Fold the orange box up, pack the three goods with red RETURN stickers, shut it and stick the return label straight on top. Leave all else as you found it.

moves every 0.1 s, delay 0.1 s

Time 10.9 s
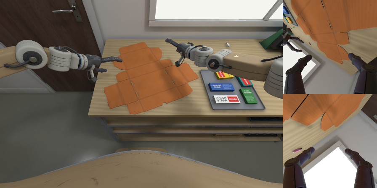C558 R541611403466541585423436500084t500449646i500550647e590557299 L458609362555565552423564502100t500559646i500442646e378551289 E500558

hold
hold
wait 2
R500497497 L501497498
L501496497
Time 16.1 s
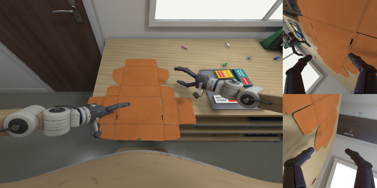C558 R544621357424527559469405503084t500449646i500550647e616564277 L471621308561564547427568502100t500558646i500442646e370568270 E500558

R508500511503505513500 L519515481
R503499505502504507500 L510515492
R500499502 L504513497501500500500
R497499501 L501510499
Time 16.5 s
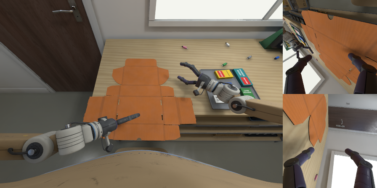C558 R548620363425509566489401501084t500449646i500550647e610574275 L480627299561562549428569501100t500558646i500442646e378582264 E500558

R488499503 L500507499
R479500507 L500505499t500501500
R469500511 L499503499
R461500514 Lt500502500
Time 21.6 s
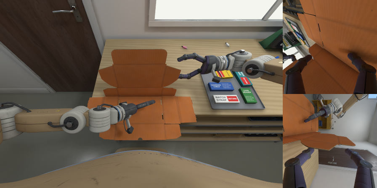C558 R536593344401514498486401500085t500448647i500550647e612552288 L497628316560562550427568502099t500558646i500442646e394582281 E500558

R511512493502509494500t500501499 L502495500498502499500t500531490
R502512471502508496500e525491477 L500491501497507499500t500527490
R495511456502508499500t500501500e526492472 L497492501495514499500t500517493
R492511447502508500500 L494494502492522500500t500506497
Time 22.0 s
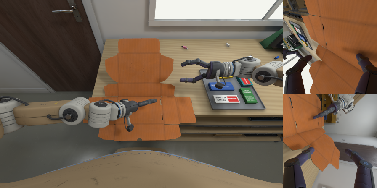C558 R540599338403521510479402500084t500449646i500550647e618549282 L498624316564564544427568506123t500582639i500442646e395579284 E500558

R491511446502508500500 L493497501489528501500t500495502
R490512445501507500500 L492499500488530501500t500479508
R490512445502507500500 L492500500488530501500t500477507
R490512446502507500500 L494503499491524501500t500482505
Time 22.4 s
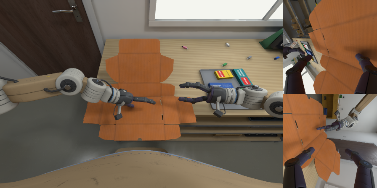C558 R537605316405521523479402500084t500449646i500550647e628548268 L497624316573568506432570524113t500572643i500442646e393567293 E500558

R490512446501507501500 L495508499494516501500
R487513449501507502500 L496511498497509500500
R482516452501506503500 L497512497
R478519456501505505500 L498511496
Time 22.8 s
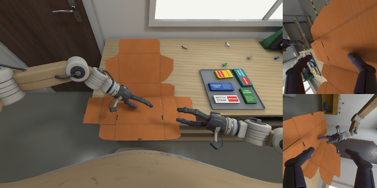C558 R532611294408519534480402501084t500449646i500550647e631552257 L495628316572568486438572532097t500556646i500442646e399563298 E500558

R475522458501504506500e484543492 L500510496
R474524462501503507500 L501508495t500509499
R475525467501503507500 Lt500512499
R477528476500502506500 L501506495498500499500t500514499
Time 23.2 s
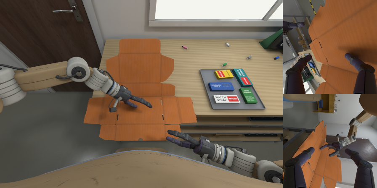C558 R522620278408509539490401500084t500449646i500550647e625569254 L495629316571569487437570533090t500549646i500442646e400563298 E500558

R480532488500501505500 Lt500517499
R483528502500501504500 Lt500518498
R487518514499501503500 Lt500520498
R490505520 Lt500521498
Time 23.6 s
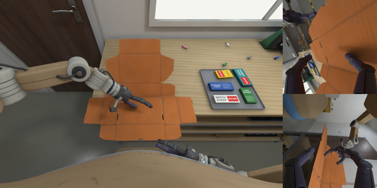C558 R513633275409502541498400499084t500449646i500550647e612585251 L495629316571569486437570533091t500550646i500442646e400563299 E500558

R493490520500499498500 Lt500523497
R494479516500498495500 Lt500524496
R496472512499497493500 Lt500525496
R496468512500496492500e517472522 Lt500526495
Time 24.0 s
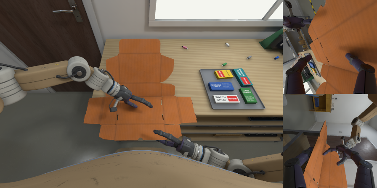C558 R510628283408506539494400500086t500447646i500550647e612584256 L495628316571569486437571533093t500552646i500442646e400563299 E500558

R496469517501496491500t500504500 Lt500527495
R495473523500495490500t500506500 Lt500527494
R494478529500495490500t500507500 Lt500528494
R495486531501496491500t500507500 Lt500528493
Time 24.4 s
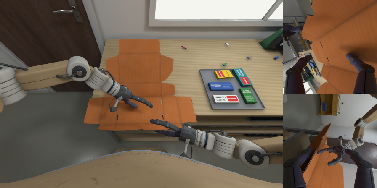C558 R509617290408520533480402502088t500445646i500550647e618572265 L495628317571569486437571533095t500554647i500442646e400563299 E500558

R495493532501496491500t500507500 Lt500529493
R496497529500496492500t500507501 Lt500530492
R497500521500497494500 Lt500531492
R497501513501498496500t500504501
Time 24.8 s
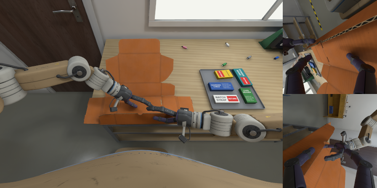C558 R507616302409531527468405501082t500452646i500550647e618564274 L495628316571569486437571533095t500554647i500442646e400563299 E500558

Rt500501500 Lt500532491
Rt500499500 Lt500532490
R500499501t500498500 Lt500533490
Rt500497500
Rt500496500 L496511496500502500500
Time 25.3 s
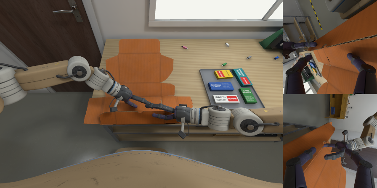C558 R507616304409533526466406501079t500454646i500550647e617563277 L495628316571569486438571533097t500556646i500442646e400563299 E500558

Rt500495500 L496512493502505501500t500533490
Rt500495500 L496514490506509502500
Rt500494499 L496516486511514504500e506496504
R502501499t500494499 L495519482514518506500
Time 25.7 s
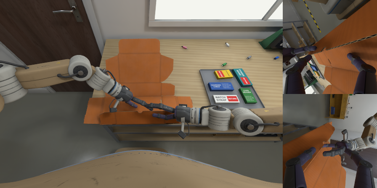C558 R507616304409533526466406500081t500453646i500550647e617563277 L495628314567573485440565546097t500556646i500442646e401562300 E500558

R506501497t500494499 L495521481515520508500t500533489
R513501492500500502500t500494500 L494521483512518508500
R521501487500500503500e513494486 L494520486508513506500
R527503484501500504500 L493518490503508504500t500526493
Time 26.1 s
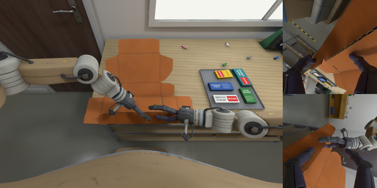C558 R511616301408531526468405501085t500449646i500550647e619563274 L495631309554583489450543576103t500561644i500442646e406557304 E500558

R530506483501499504500 L493516494499503501500t500523494
R532509485500499505500 L493515497496500500500t500520495
R533512488500500506500t500499500 Lt500519495
R529511491500500505500t500502500 Lt500512499i500503500
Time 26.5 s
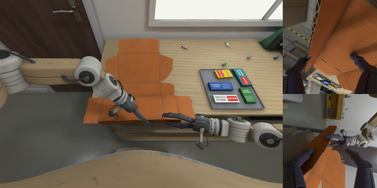C558 R524619295406525525474403500088t500446646i500550647e625560266 L495632308551585491454536581104t500563644i500441646e407556305 E500558

R521508495500500504500t500503500 Lt500497503i500512501
R511504498t500503500 Lt500489504i500520502
Lt500490503i500520501
Lt500493501i500514500
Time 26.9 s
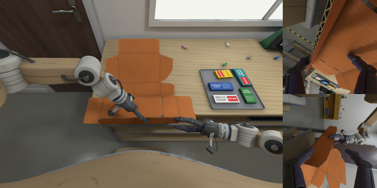C558 R532622293405520525479402500085t500448646i500550647e627560260 L494632309551586492453535581090t500555646i500449647e407555304 E500558

Lt500497501i500507500
Li500504500
Lt500500501i500502500
Li500501500
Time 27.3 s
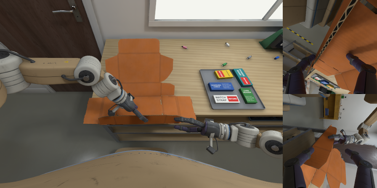C558 R532622292405520525479402500085t500449646i500550647e628560260 L494633309551586492453535581084t500553646i500452647e407555304 E500558

R499499499 Lt500501501i500500499
hold
Li500501500
R499499499 Lt500502500i500501500
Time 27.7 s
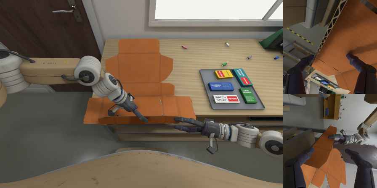C558 R533622292405520525479402500085t500449646i500550647e628560260 L494633309551586492453535581087t500553646i500450646e407555304 E500558

hold
Lt500502501i500501500
hold
R499499499
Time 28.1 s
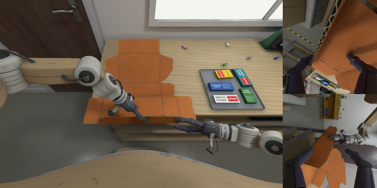C558 R532622292405520525479402500085t500449646i500550647e628560260 L494633308551586492453535581088t500554645i500449646e407555304 E500558

R499499502
R500499507500499500500 L497512491i500501500
R500498516500497500500 L497512490
R498498526499496500500 L497512489
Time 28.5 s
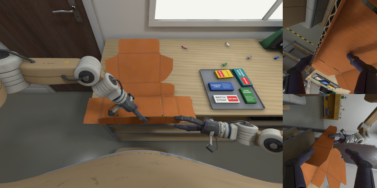C558 R533622295405520524479402500085t500449646i500550647e627560261 L494633308551586492453535581089t500555645i500449646e407555304 E500558

R492498531499495500500 L497512488
R482498531499493500500
R474498525499492499500t500501500e479505532 L496512489
R467498515499492499500e477505530
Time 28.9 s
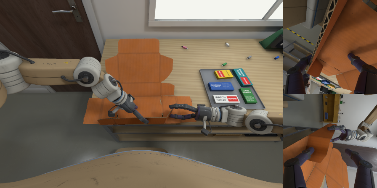C558 R528622307403520515480402500085t500448646i500550647e622561269 L494632307551586492454535582092t500557645i500449646e407556304 E500558

R464498504499493499500e478506524
R465499491499493500500
R469499483498493500500t500501500
R479499481499494500500
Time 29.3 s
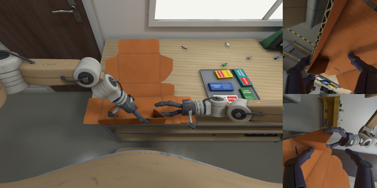C558 R513622307402521503479402500085t500449646i500550647e614564279 L494633307551586492454535582092t500558645i500449646e407556303 E500558

R491499485500496500500
R506499495501499500500
R521499505504502500500
R536499512506504500500t500501501
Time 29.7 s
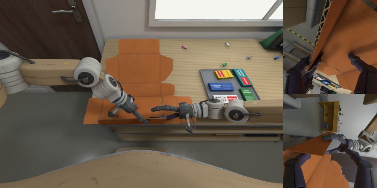C558 R512622303402521499479402498084t500450646i500550647e612564280 L494633307551586492454535582093t500558645i500448646e407556303 E500558

R543498517508504499500
R543498522510504499500t500499500
R539499526513503499500
R534500530516502499500
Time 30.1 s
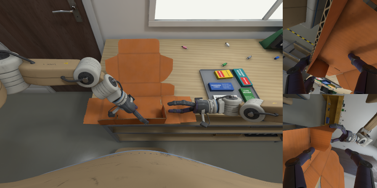C558 R531622312403521508478403486084t500450646i500550647e619560275 L494633307551586492454535582093t500558645i500448646e407556304 E500558

R527501535517503498500
R521502538517506498500
R512503541516509498500
R502504543513512497500
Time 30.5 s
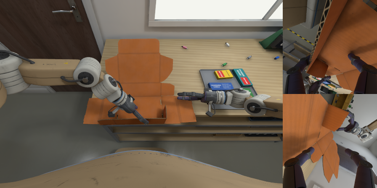C558 R542623328404520519474410464084t500449646i500550647e619561274 L494633307551586492454535582093t500558645i500448646e407556303 E500558

R491503538510512498500e484513510
R478502526507510499500
R472499510504505499500
R474495492500500499500
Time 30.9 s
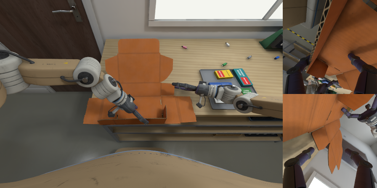C558 R537624343408519535466417456085t500449646i500550647e612567278 L494632307551586492454535582093t500558645i500448646e407556303 E500558

R480489479496497501500
R485485472494497502500
R484485470492498502500t500501500
R478486475492500502500
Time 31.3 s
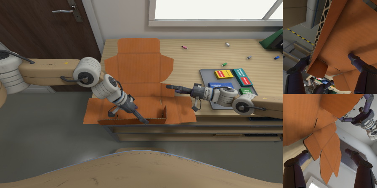C558 R529620334407520532468414461086t500448646i500550647e615564278 L494632307551586492454535582093t500558645i500448646e407556303 E500558

R471488483492501503500t500502500
R465494494491501503500e488505511
R465499501492501503500t500502500e481508516
R471503506494501502500
